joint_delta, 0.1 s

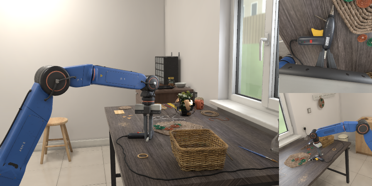R joints -24 24 77 -5 83 136, 956 211 25, -5 -11 -99, 93 -36 0, 10. Camera 682 -1133 462, 17 97 -15, 98 -18 -2

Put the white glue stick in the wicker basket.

R481532467445565522490
